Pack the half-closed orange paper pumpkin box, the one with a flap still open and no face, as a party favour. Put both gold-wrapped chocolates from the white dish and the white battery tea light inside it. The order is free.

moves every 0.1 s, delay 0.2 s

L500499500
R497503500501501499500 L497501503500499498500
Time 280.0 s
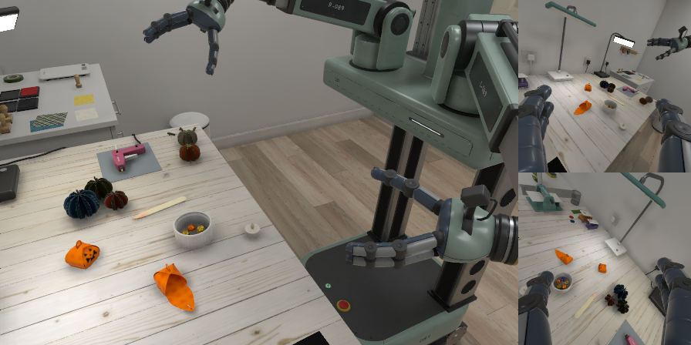C533 R459555455455550426413456524126t500425646i512574647m488574647e509531507 L539583352410507543540476588126t500575645i512426647m488426647e599574350

R492507499502503497500 L493504506500498495500
R486515498505505495500 L487508512500496490500
R479524497507508492500 L480512518501493484500
R476531496509510491500 L475516523501492480500
R474535495510512489500 L472518525501490478500
R475535495511512489500 L471519526500490477500
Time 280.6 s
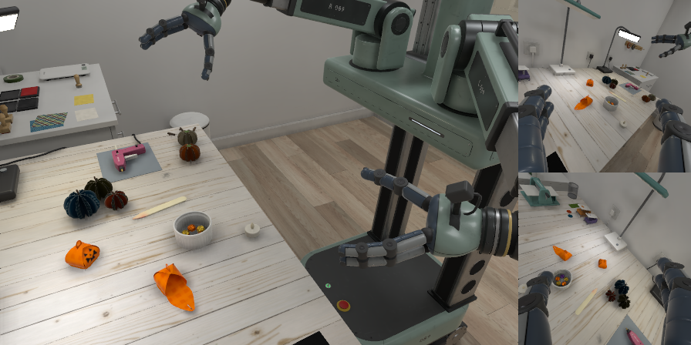C533 R455559455454555430412459526126t500425646i512574647m488574647e506532504 L536586355409515540535472590126t500575645i512426647m488426647e597572355

R477536494511512489500 L470519526500490477500
R479536495512512489500 L470519526500490476500
R482537495512513489500 L470519526501490476500
R484536495511513488500 L470518526501490476500
R487536494511513489500 L470519527501489477500
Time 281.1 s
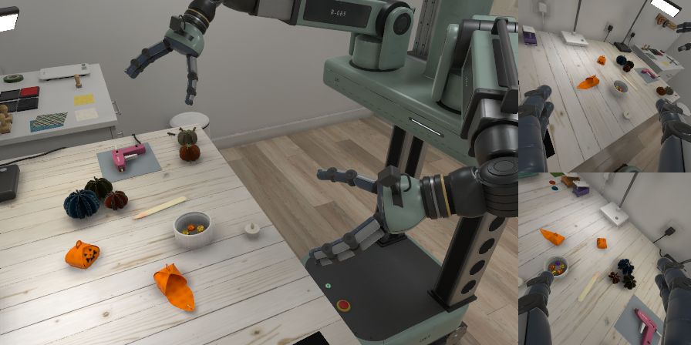C533 R445574453454571447412469535126t500425646i512574647m488574647e496536494 L524595366414543528512464592126t500575645i512426647m488426647e586565371

R489536494511512489500 L469519527500490477500
R492535493511512489500 L469519526500490477500
R494535493511512488500 L469519526500490477500
R497534492511512488500 L469519526501490477500
R499533492511512488500 L469519526501490477500
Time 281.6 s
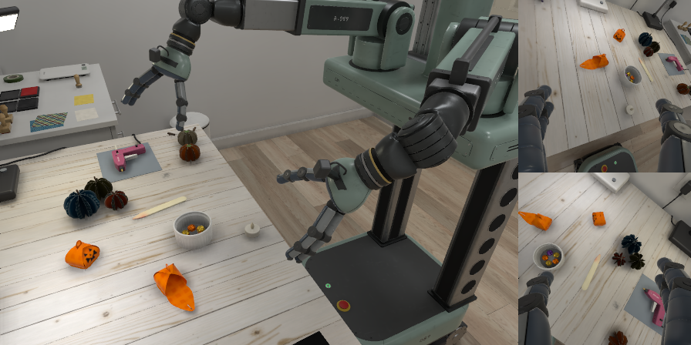C533 R440590451459585466414477546126t500425646i512574647m488574647e487541482 L512604376430569517487463592126t500575645i512426647m488426647e570559385

R501533491512512489500 L468520526501489476500
R504532490511512489500 L468520526501489476500
R506532490511512489500 L468520526500490476500
R509531489511512489500 L469520526501490477500
R510531488511512488500 L468520526501490477500
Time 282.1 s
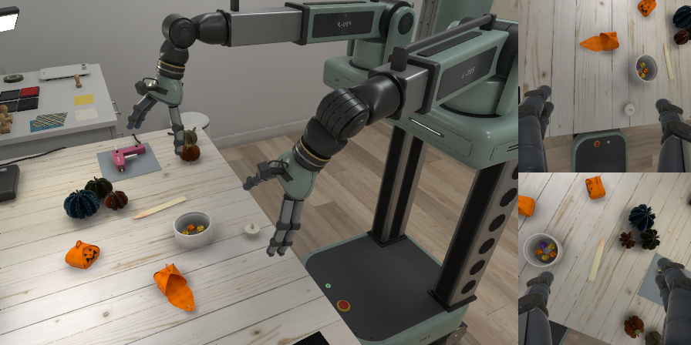C533 R440604448470594486420483557126t500425646i512574647m488574647e480548469 L500612386454588510463471588126t500575645i512426647m488426647e548557396

R513530487511512488500 L468520526501490477500
R515529486511512488500 L468521526501490476500
R516527486511512489500 L470520524501491477500
R516524486510511490500 L473518522501491480500
R513519489508509492500 L478514518500493484500
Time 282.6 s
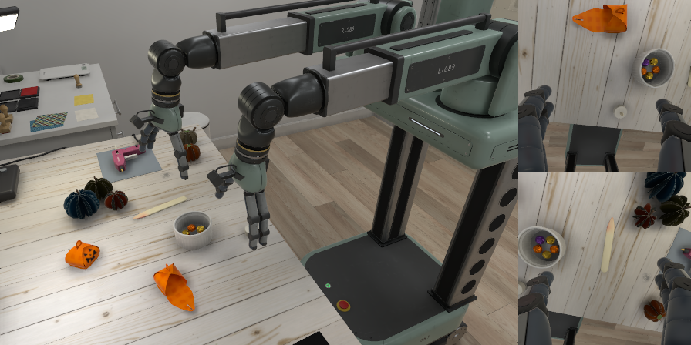C533 R444617444485599504428486568126t500425646i512574647m488574647e474556455 L488621397484599506444486581126t500575645i512426647m488426647e521559404

R510513492505506494500 L485510513500495489500
R506507495503503497500 L491505508500497493500
R504503498
R502500499
hold
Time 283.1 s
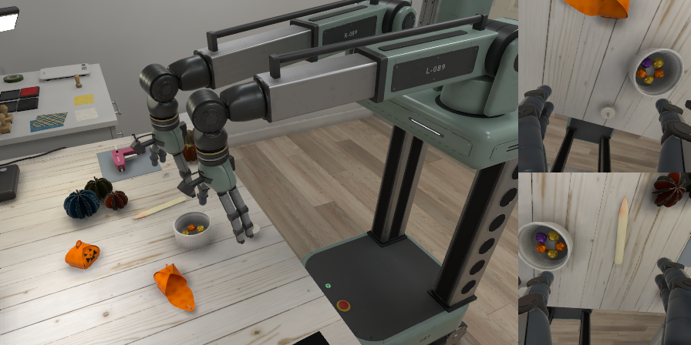C533 R449625440497599515435486575126t500425646i512574647m488574647e471563445 L481627404506600505435500576126t500575645i512426647m488426647e501564409

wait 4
R500498500
hold
hold
hold
R501506501 L501505500
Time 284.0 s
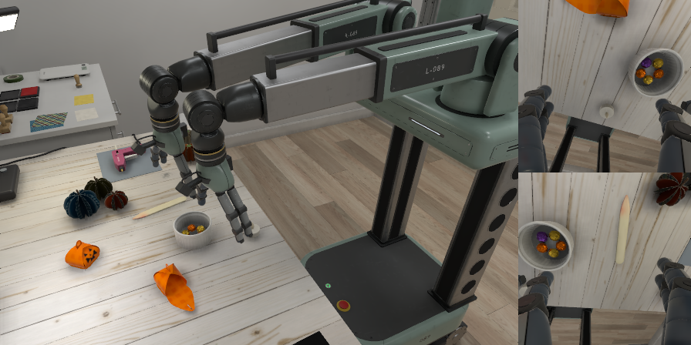C533 R450625439497599516435486575126t500425646i512574647m488574647e472563444 L480627404507600506434500575126t500575645i512426647m488426647e500564409

R501514501 L501513499
R501526501 L502526499
R501534500 L502535500
R501538501 L502538501
R501536501 L502535501
R501528501 L501527501
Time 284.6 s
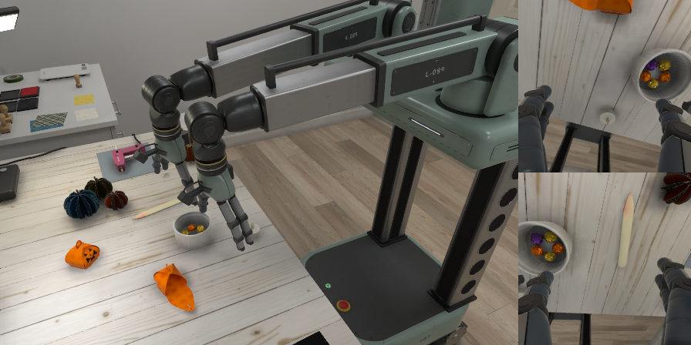C533 R450631439497599516435486575126t500425646i512574647m488574647e472568444 L481634404507600506434500575126t500575645i512426647m488426647e500570409

R501519501 L501519501
R501514501 L501515501
R501513500 L501513501
R500512500 L500512500
R499511499 L499511499
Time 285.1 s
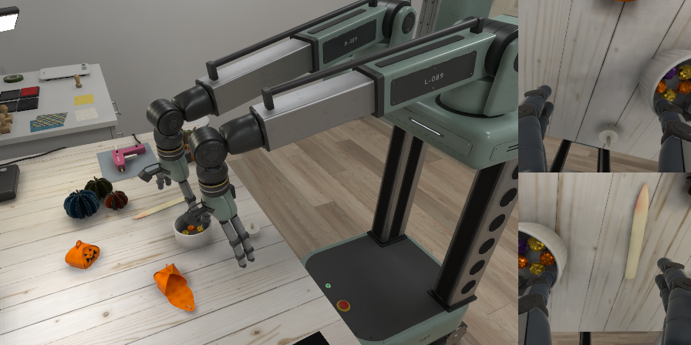C533 R450643440497599516435486575126t500425645i512574647m488574647e472578444 L481645404507600506434500575126t500575645i512426647m488426647e500579409

R500507498 L498507499500501500500
R501504498 L498504501
R502500498
R502498498 L499498502
R502492498 L499492502
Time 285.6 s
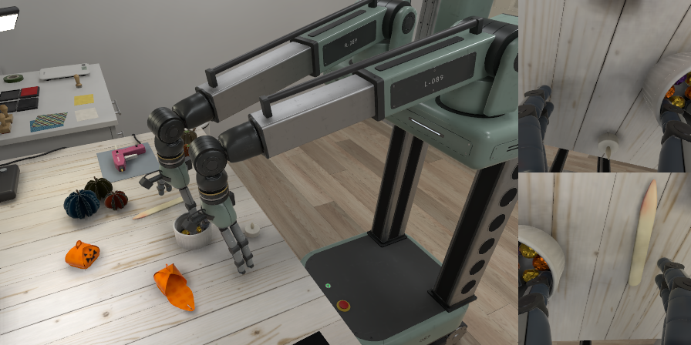C533 R450647439497599516435486575126t500425646i512574647m488574647e471582444 L480649404507600506434500575126t500576645i512426647m488426647e499583409

R501486499t500498499 L500486501
R501476500 L500476501
R501470500t500496499 L500470501
R501466500 L500466501
R500467500t500496498 L500467501t500503499
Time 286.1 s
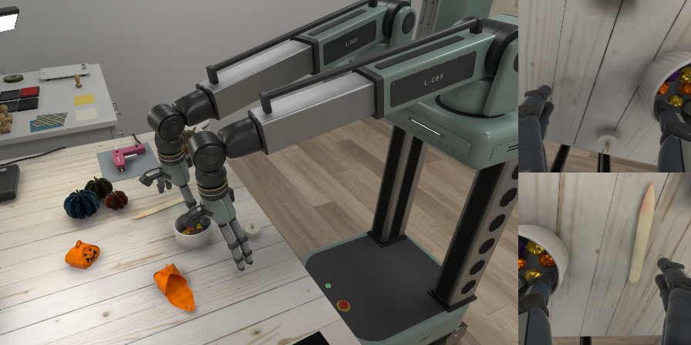C533 R450644439497599516435486574126t500427646i512574647m488574647e472579444 L480646404507600506435500576126t500573646i512426647m488426647e499580409

R500473500t500496498 L500473500
R500481500 L500481500t500504498
R501490500500501499500t500495498 Lt500504498
L499495501t500505498
Rt500495498
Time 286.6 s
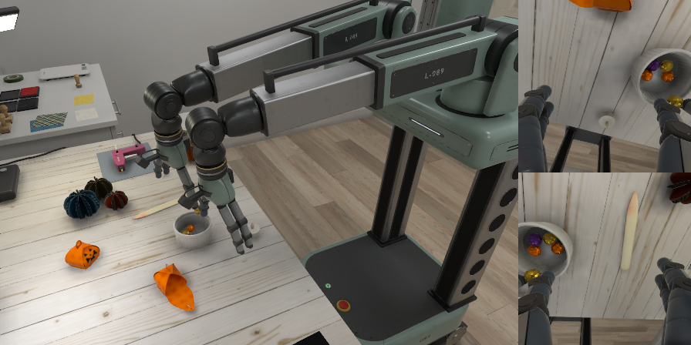C533 R450632439497599516435486574126t500426646i512574647m488574647e472569444 L480635404507600506435500576126t500573646i512426647m488426647e500570409

R500498499500500500500t500495497
L500499501t500506498
Rt500494497 Lt500506497
hold
Rt500493497 Lt500506497
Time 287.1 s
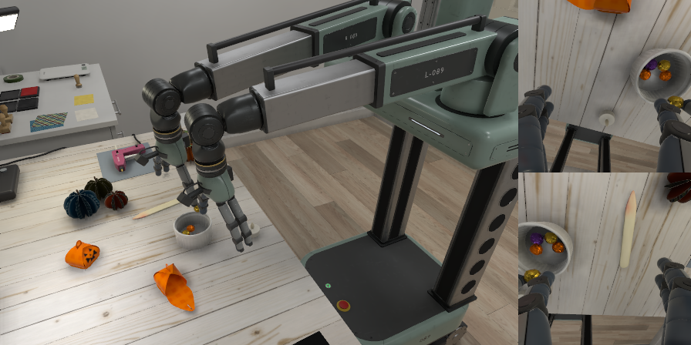C533 R450631439498599516435486575126t500427646i512574647m488574647e472568444 L480634404507600506435500576126t500574646i512426647m488426647e500570409

hold
R501500497499500500500 L499499499500500501500
R502500490497500502500 L499499492498500503500
R502500480494500505500t500493497 L499499481495501506500t500507497
R503500466490500509500 L499498466490503510500
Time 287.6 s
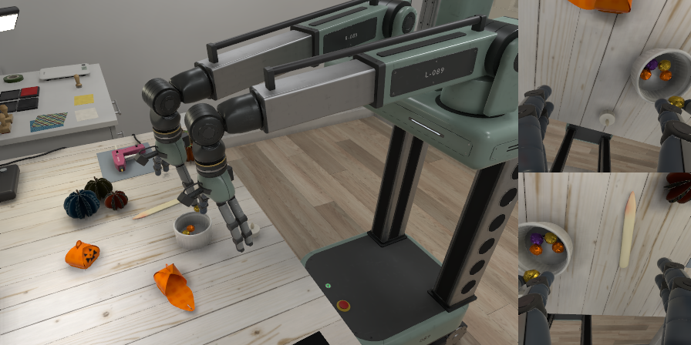C533 R450631439497599516435486575126t500426645i512574647m488574647e472568444 L480634404507600506435500576126t500574646i512426647m488426647e500569409

R504500454486501512500 L498498452487504513500
R505500446483502515500 L498497443484504516500t500507496
R506501441482502516500t500493497 L498498439483505517500
R505502440481502517500t500492497 L498499437483505518500
R505503439481502518500 L498501437483505519500t500507497
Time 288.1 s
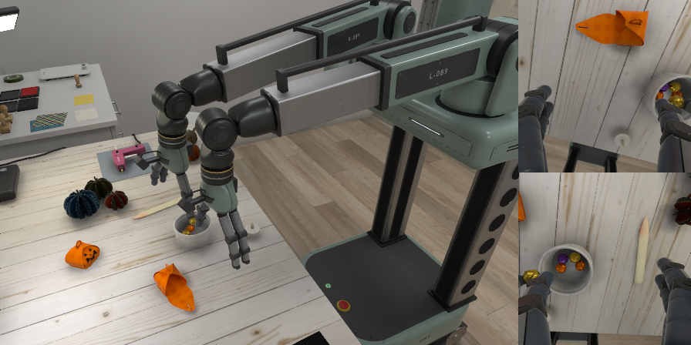C533 R450631426485599504437488577126t500426645i512574647m488574647e478568439 L479633390494600493437501578126t500574646i512426647m488426647e506569404

R505506439481502518500 L498503436483505519500t500508497
R506510440482502517500 L498507439483505519500
R506516446484502516500 L498513446485505517500
R505518455487501513500 L498516456488504514500
R504517469491501509500 L499515470492503510500
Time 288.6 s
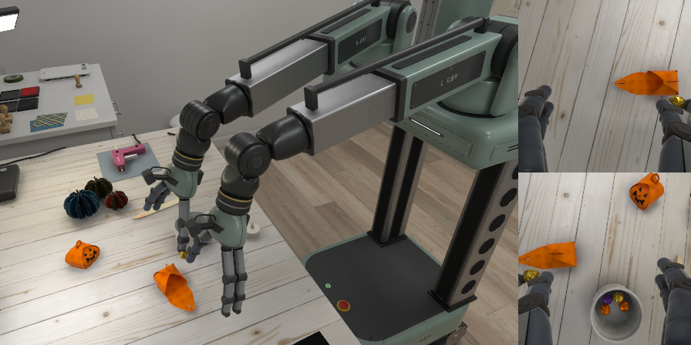C533 R450633402462591482443492582126t500425646i512574647m488574647e491574431 L478634364468591473442503581126t500575645i512426647m488426647e518574393

R503512481494500506500 L499511482495502506500
R503507490t500492496 L499506492497501503500
hold
hold
Rt500492496
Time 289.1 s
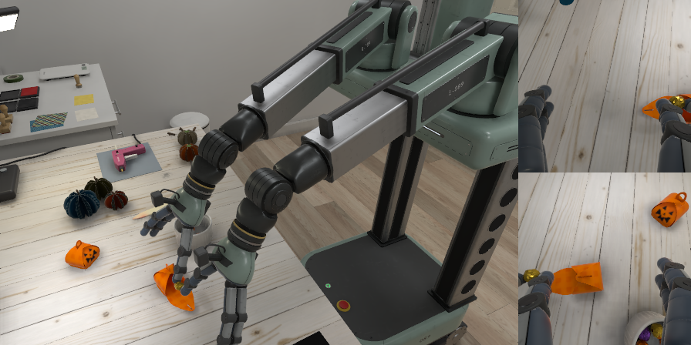C533 R451639389450582473445494583126t500425646i512574647m488574647e497583425 L477639351455582465445505583126t500575645i512426647m488426647e524582386

hold
L499500502
R500505500 L499506504
R499513502t500492496 L498514506
R499521503 L497522507500499500500
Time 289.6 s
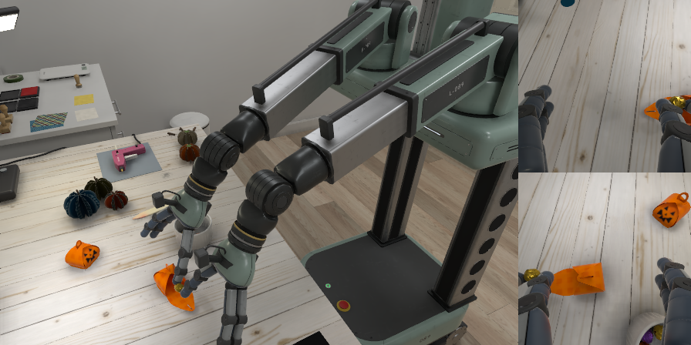C533 R451639389450582472445494583126t500425646i512574647m488574647e498584425 L477639350455582465445505583126t500575645i512426647m488426647e524583386

R499526504 L497526507
R499525503t500492496 L497525506
R500521501 L498521505
R500514501 L499513502
R500507502 L501507500
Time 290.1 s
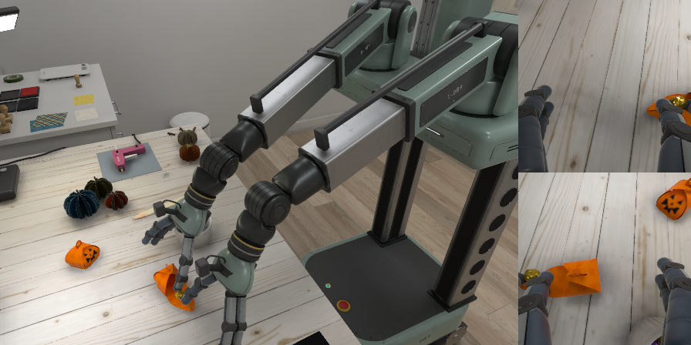C533 R450647391450582472445494583126t500425645i512574647m488574647e497590426 L476647352455582464444505583126t500575645i512426647m488426647e523589387

R499502503 L502502498
R498499504 L503500497t500506497
R498499503
Rt500496498
Rt500498499 Lt500501499
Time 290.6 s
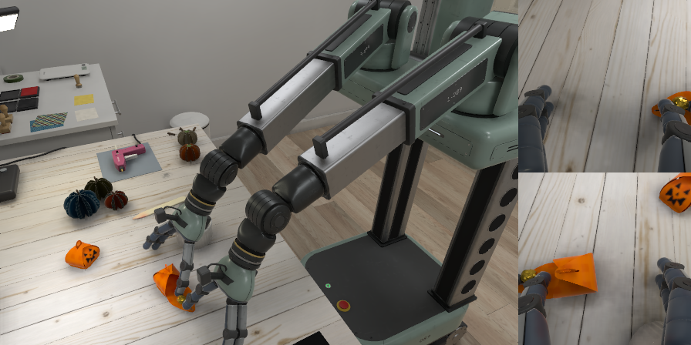C533 R450651392450582472445495583126t500422644i512574647m488574647e496593427 L476650352455582464444505583126t500578644i512426647m488426647e524592387

Rt500499500 Lt500499500
Rt500501500 Lt500499501
Rt500502501 Lt500499501
Rt500504502 Lt500497502
Rt500504502
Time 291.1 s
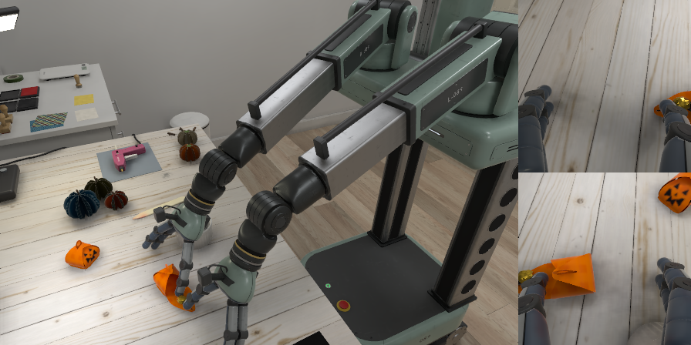C533 R449651392450582472445495583126t500420643i512574647m488574647e496593427 L477651351455582464444505583126t500579643i512426647m488426647e524592386

Lt500497501
L500498500
R500494501 L500494500
R500487501 L500487500
R501475502500500499500 L501476501501501500500
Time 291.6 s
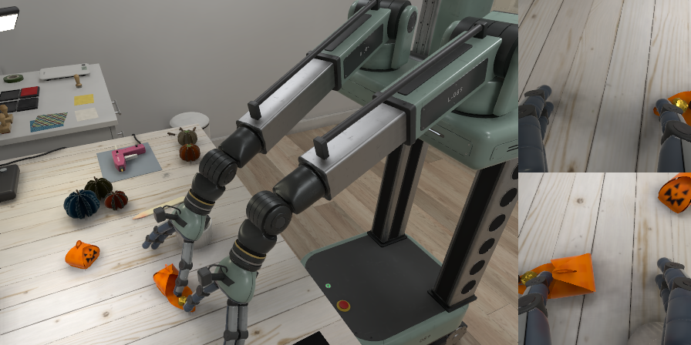C533 R449651392450582472445495583126t500424645i512574647m488574647e496593427 L477650351455582464444505583126t500575645i512426647m488426647e524592386

R503465505501502498500 L501465504501502498500
R505460518503506495500 L496460513503506496500
R505461533505510492500 L490460525505509492500
R504468547506514489500 L483468538506512489500
R502477556507516487500 L479477547507514487500
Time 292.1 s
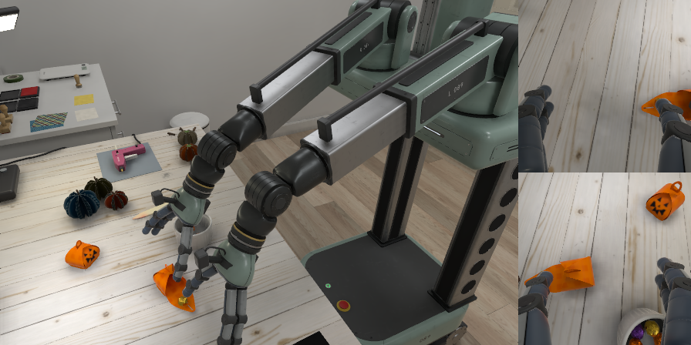C533 R450640395452584475447495585126t500424645i512574647m488574647e496585428 L476640353456584467447505585126t500575645i512426647m488426647e524584386

R501485561507517486500 L476485552507515486500
R500488563507517486500 L475489554507516486500
R500491563506517485500 L474490556506516486500
R500491562505517485500 L474491556505516485500
R500492557505516486500 L475492553504514486500
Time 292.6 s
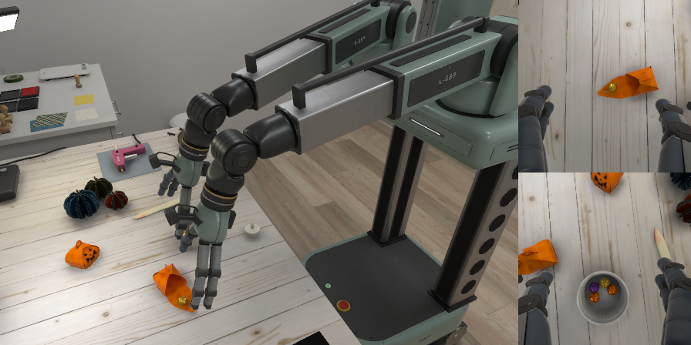C533 R452632418464593492466495594126t500424645i512574647m488574647e493572439 L468632373467593483466505594126t500575645i512426647m488426647e512572394

R500494549504514487500 L478493546503512488500
R500495536503510490500 L484495535502509491500
R500496524502507494500 L490496523502506494500
R500497514501504497500 L495497513501504496500
L498498506
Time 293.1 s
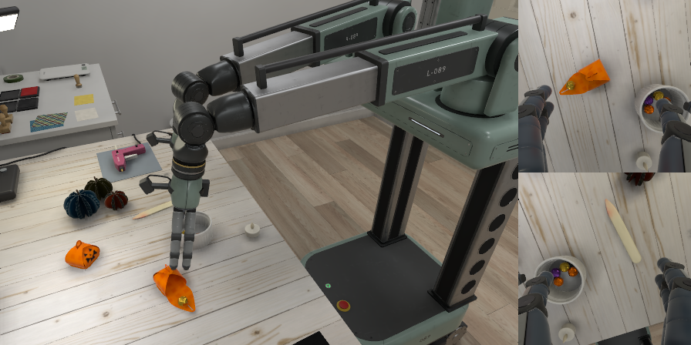C533 R452630438480598502484495599126t500424645i512574647m488574647e485567452 L460630392482598491484506599126t500575645i512426647m488426647e496567405

hold
hold
hold
R500505500500499500500 L500506500
R501512500 L500513500
R501522500 L501523500
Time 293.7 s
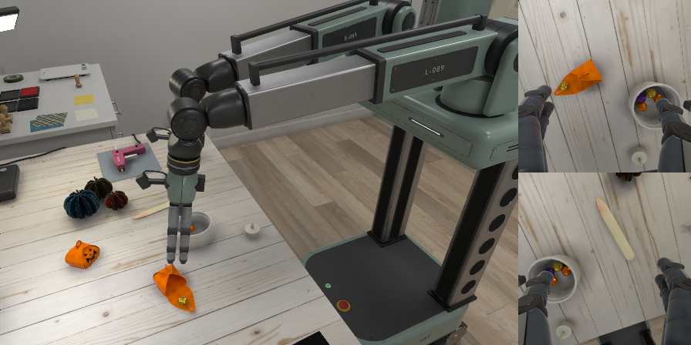C533 R452629441482598503487495599126t500424645i512574647m488574647e484566454 L459629394484598492487505599126t500575645i512426647m488426647e493567407

R501529500 L501529500
R500532501 L501531500
R500530501 L499530500
R499523501 L499523500
R500516500 L499516500500500501500
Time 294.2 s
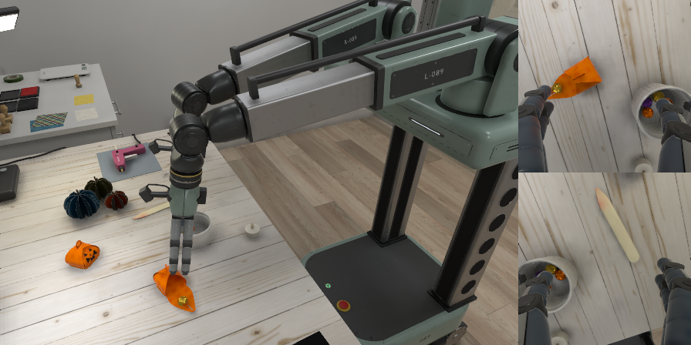C533 R453638441482598503486495599126t500424645i512574647m488574647e484574454 L459638394484598492486505599126t500575645i512426647m488426647e493574407

R500513500 L500513500
R500514500 L501514500
R501512500 L501512500
R502508501 L502508501
R504503501t500501501 L504503501
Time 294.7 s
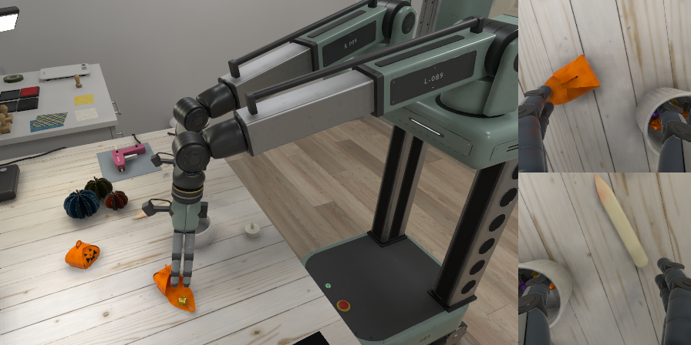C533 R452646441482598503486495599126t500424645i512574647m488574647e483581454 L459646394483598493486505599126t500575645i512426647m488426647e492581407

R505501501 L505501501
R503500501 L503500500
R500500501t500502501 L500500500
R498501500 L498501500
hold
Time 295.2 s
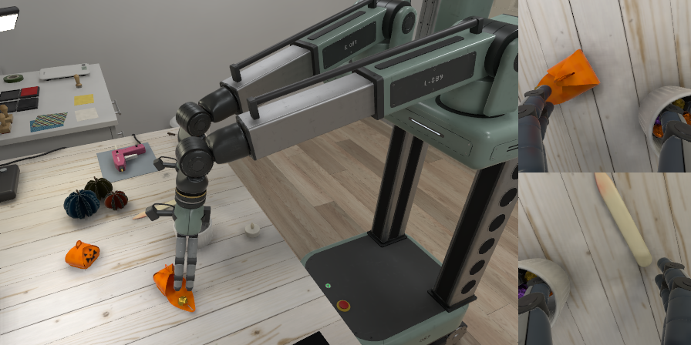C533 R454648441482598503486495599126t500424646i512574647m488574647e484582454 L460648394483598493486505599126t500575645i512426647m488426647e494583407

R499501499t500501500 L499501501
R500500498 L499500502
L499499503
R500498498 L499497503
R500493498 L500492502
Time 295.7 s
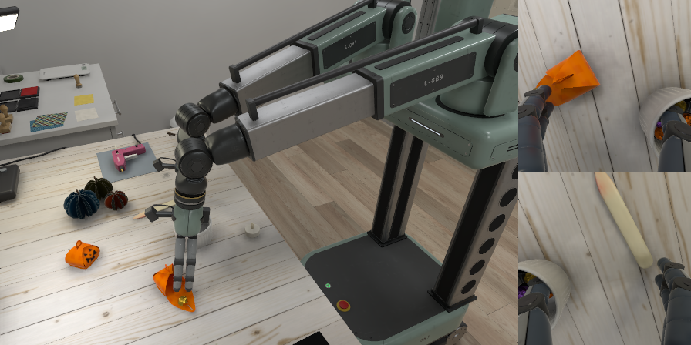C533 R453649441482598502486495599126t500425646i512574647m488574647e484583454 L460649395483598493486505599126t500575645i512426647m488426647e493583407

R500486499t500499499 L500486501
R501476499 L501477501
R501469500t500498499 L501469501t500502499
R500466500t500497499 L500465500
R500467500 L500467500t500503499
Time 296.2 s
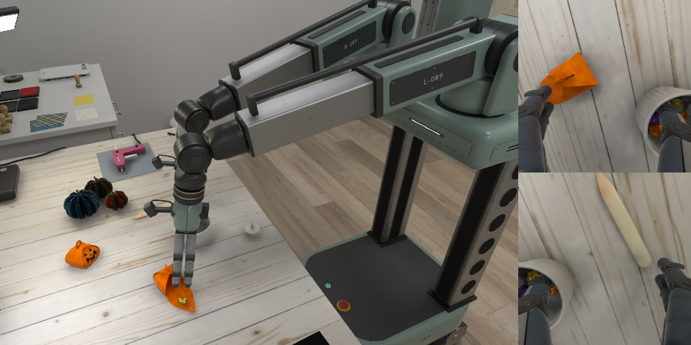C533 R453646440482598503486495599126t500427646i512574647m488574647e484580453 L459646395483598492486505599126t500574646i512426647m488426647e493581408

R500474500t500496499 L500474500
R500481500 L500482501
L500489501t500503499
Lt500504499
Rt500496498
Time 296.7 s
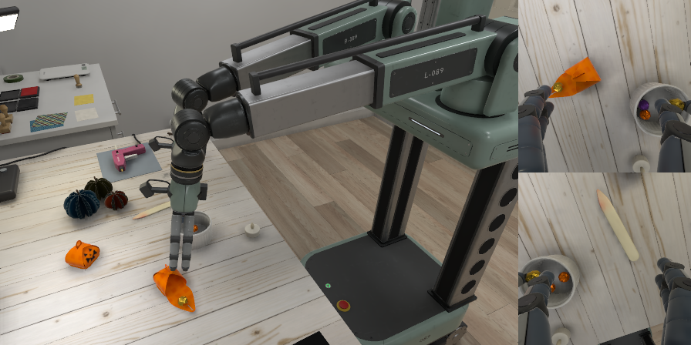C533 R453634441482598503486495599126t500426646i512574647m488574647e484570454 L460634395483598492486505599126t500574646i512426647m488426647e493571408

R501499499 Lt500504498
Lt500504498
Rt500495498 Lt500505497
hold
R501499495500499501500 L503500497500498501500
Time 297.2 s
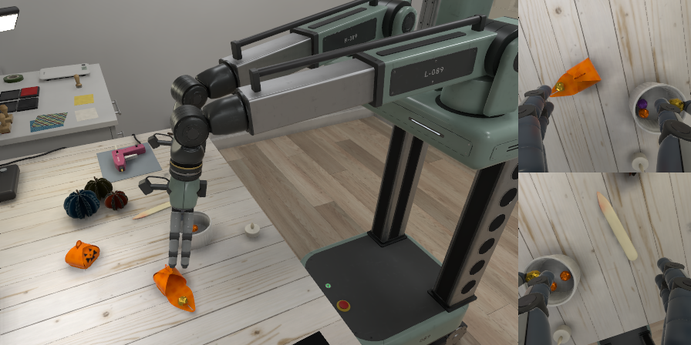C533 R453633441482598503486495599126t500426646i512574647m488574647e484569454 L459633395483598492486505599126t500574646i512426647m488426647e493570408

R501499487500496503500 L507499490500496503500t500506497
R502498475500492506500t500495497 L514499480499492506500
R503498462499487510500 L521499469498488510500
R504498452499483513500t500494497 L527499460497485512500t500506498
R505498445498481515500 L531499456496483513500t500506498
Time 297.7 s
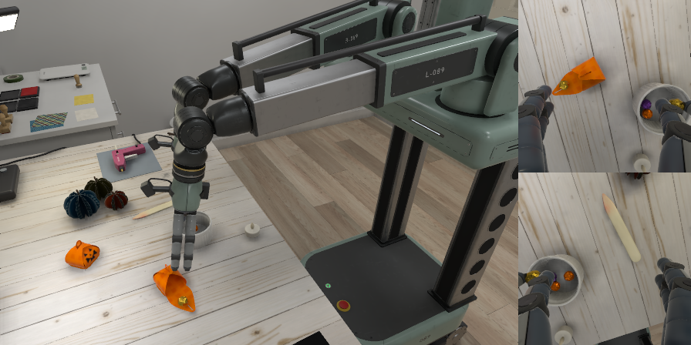C533 R453632437480598502483494598126t500426646i512574647m488574647e485569451 L461633392481598491483505598126t500574645i512426647m488426647e496570406

R505498443497480515500 L531500455495483514500
R505499442496480515500 L531501456494483514500
R505500441496480515500t500494498 L530502457494483514500t500506497
R506503441495480515500 L529505457493482513500
R506507443495481514500 L527509460493483512500
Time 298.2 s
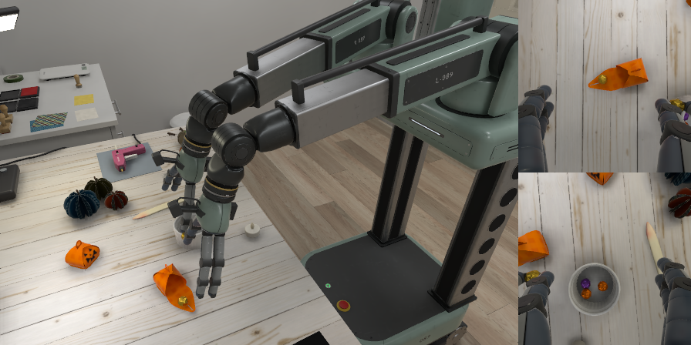C533 R453632417462592493461491591126t500426645i512574647m488574647e494572439 L472633375467592481461505592126t500575646i512426647m488426647e514572398

R506513448494482512500t500494497 L524514464493485511500t500507497
R505515458495486509500t500494497 L519516473494488509500
R504514471496490506500 L513514481495491506500
R503510483497494504500t500493497 L507510490
hold
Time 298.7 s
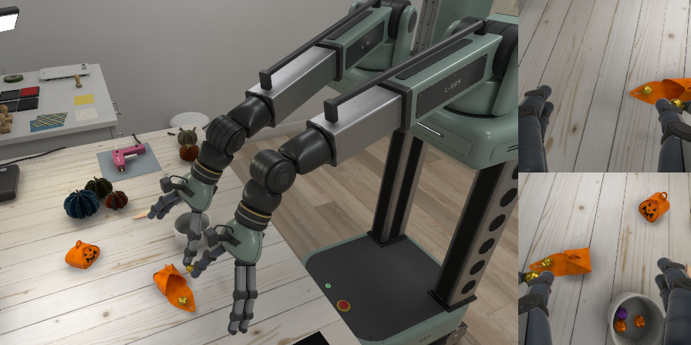C533 R454635395450583477441486580126t500426646i512574647m488574647e501579428 L482637358459584465441504580126t500575646i512426647m488426647e527580393

R501502496
hold
hold
hold
R500505500500499499500t500493496 L499504503500499500500
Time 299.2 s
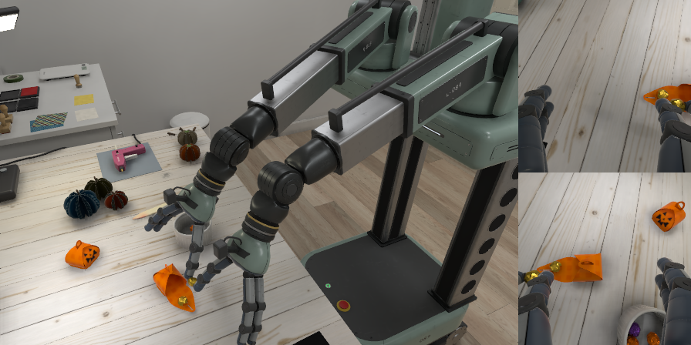C533 R455637391448581473438486577126t500425646i512574647m488574647e502582427 L484640355458582461437505577126t500575646i512426647m488426647e529583392

R498510501501498499500 L498510505501498499500
R495518502501497498500 L496517507502497499500
R493522502502497498500 L495521508502496498500t500507496
R493523501501497498500t500493497 L495522507
R495520500 L495519506501498499500
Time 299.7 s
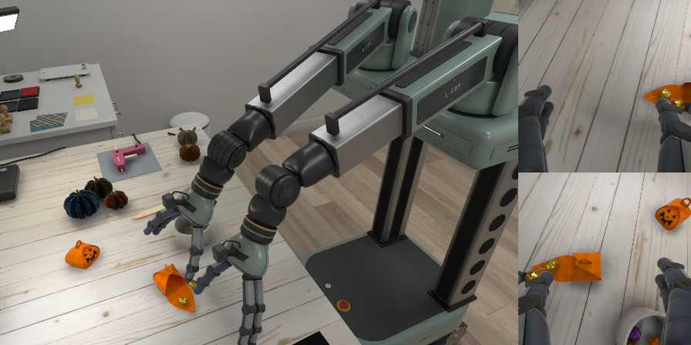C533 R454641392450582473436486575126t500425645i512574647m488574647e501584427 L483643356460583461435505576126t500575646i512426647m488426647e528585393

R497516499 L495515503
R498512499 L496511502
R498507500 L498507500t500508497
R498503501 L501503498
R499500502 L503500496
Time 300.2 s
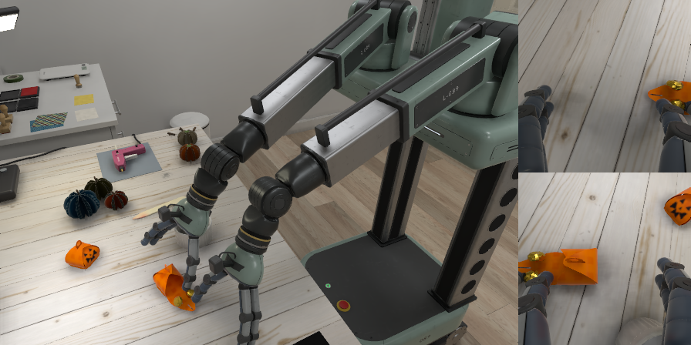C533 R451648392451583472434486574126t500425645i512574647m488574647e497590427 L482650357462584461433505574126t500574645i512426647m488426647e525591394

R499499502t500494498 L504499495
hold
Rt500497499 L502498498t500503499
Rt500499500 Lt500501500
Rt500500499 Lt500499500
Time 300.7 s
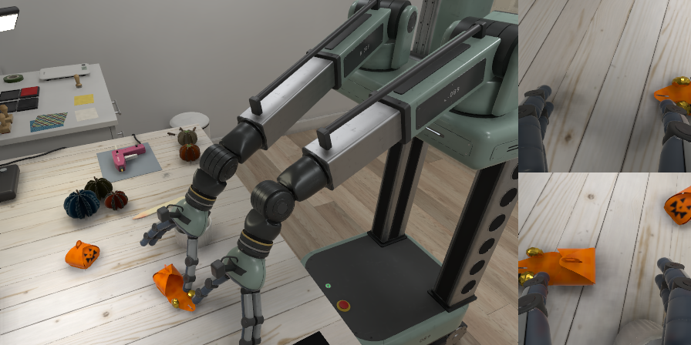C533 R451649393451583472434486574126t500420644i512574647m488574647e496591428 L483651356462584461433505574126t500580643i512426647m488426647e526591393

Rt500501500 Lt500499500
Rt500503501 Lt500497501
Rt500504502 Lt500497502
Lt500497501
R501498501 Lt500498501
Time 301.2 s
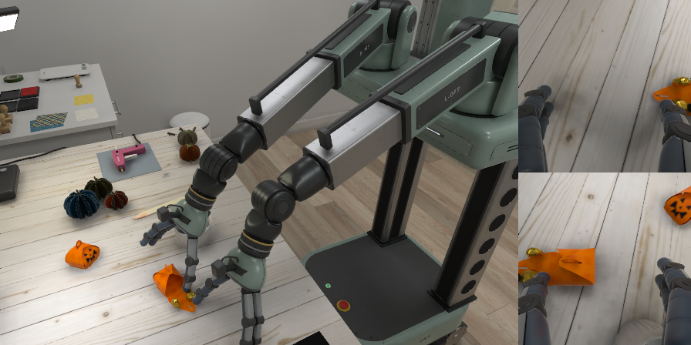C533 R451649393451583472434486574126t500422644i512574647m488574647e496591428 L483650356462584461433505574126t500578644i512426647m488426647e526591392

R504493503499500500500
R507486508498500501500
R508477516495500503500
R504474525493500505500
R490481534491500506500
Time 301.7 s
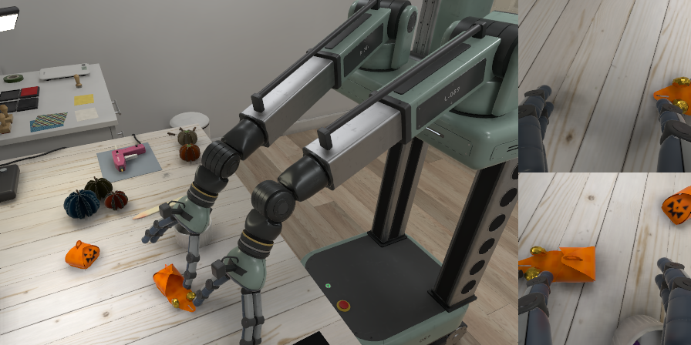C533 R452646394451582471434487574126t500425646i512574647m488574647e497590429 L483651356462584461433505574126t500576646i512426647m488426647e526591392

R476492540491500507500
R464503541491500506500
R461510534492500506500
R464517518494500504500
R472522501 L501499501499500500500
